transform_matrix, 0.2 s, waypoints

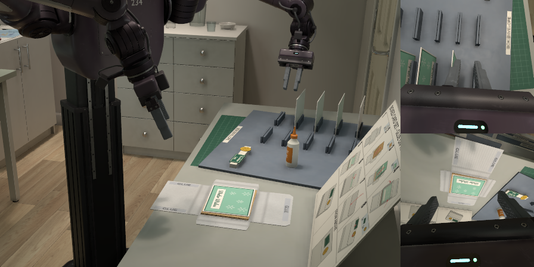R 456 -89 204, 20 34 -92, -86 51 0, 110. L 255 539 147, 28 -49 -82, -86 -51 1, 24. Base. Camera 1375 -699 600, -74 57 -36, 61 79 2
right matrix: -0.473 -0.857 0.202 0.456 -0.789 0.515 0.335 -0.089 -0.391 -0.001 -0.920 0.204; gripper: 0.110
left matrix: 0.425 -0.859 0.285 0.255 -0.707 -0.511 -0.489 0.539 0.566 0.007 -0.824 0.147; gripper: 0.024
base: 0.000 0.000 0.000

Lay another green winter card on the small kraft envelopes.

right matrix: -0.474 -0.857 0.201 0.456 -0.789 0.515 0.335 -0.088 -0.391 0.000 -0.921 0.204
left matrix: 0.425 -0.859 0.285 0.272 -0.708 -0.512 -0.487 0.555 0.565 0.006 -0.825 0.138
